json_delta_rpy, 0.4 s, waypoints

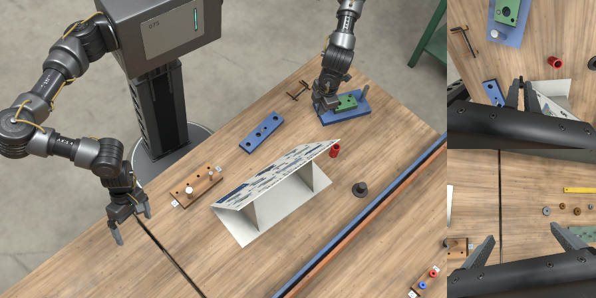R 560 -391 271, 40 -11 -91, 35 -90 26, 110. L 473 383 174, 0 0 -100, 97 -22 0, 11. Base. Camera 1124 -446 1679, -41 26 -88, 53 85 1

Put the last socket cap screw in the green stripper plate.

{"right": {"position": {"x": 0.1, "y": -0.6, "z": 0.0}}, "left": {"position": {"x": -15.0, "y": 94.5, "z": -17.0}, "rotation": {"roll": 0.1, "pitch": -0.3, "yaw": 17.5}, "grip": 0.00}, "base": {"forward": 0.1, "left": 0.0, "turn_left": 0.0}}
